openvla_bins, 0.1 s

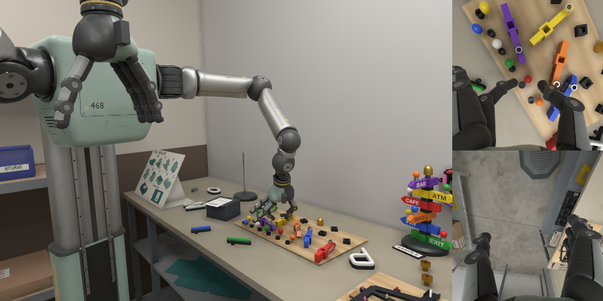R -181 -56 468, 4 99 13, 63 -13 77, 126, tips 0 -75 145, 23 74 147, 0 74 147, -23 74 147. L 199 245 1101, 3 88 47, 100 -4 1, 33, tips 0 27 145, 23 -101 131, 0 -25 147, -23 -95 135. Base. Camera 485, -4 -99 -13

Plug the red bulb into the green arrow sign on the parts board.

128 128 128 128 128 128 255 128 128 128 128 128 128 128 128 128 128 128 128 129 134 129 128 127 128 66 128 128 128 128 128 128 128 128 128 128 128 128 128 128 128
